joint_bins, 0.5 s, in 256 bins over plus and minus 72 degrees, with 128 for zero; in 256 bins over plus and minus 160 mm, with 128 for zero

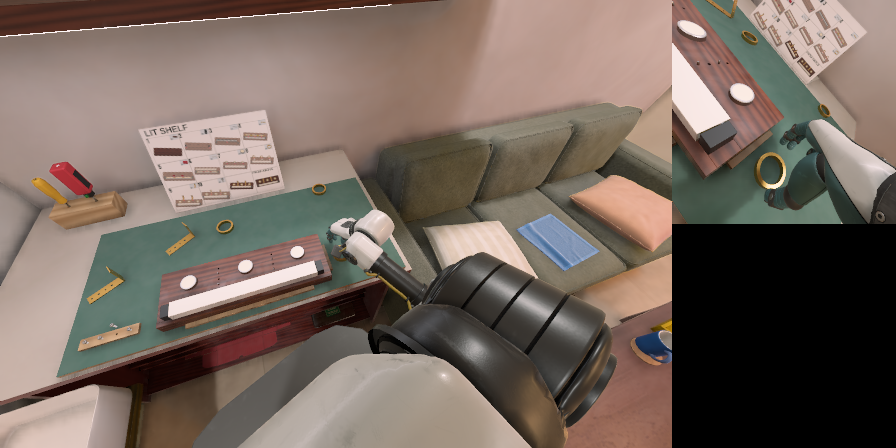R joints -16 26 120 17 -64 14, 368 -319 55, 0 0 -100, 100 1 0, 68, tips 15 5 124, 24 88 126, 7 89 126, -10 40 66, -21 39 59. Torso joints 416. Base. Head -38 52. Camera 52 -51 711, 48 -38 -79, -61 -79 0

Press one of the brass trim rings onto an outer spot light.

128 124 122 126 133 124 146 128 134 128 128 124 128 128 121 128 128 128 128 128 128 128 128 128 128 128 128 128
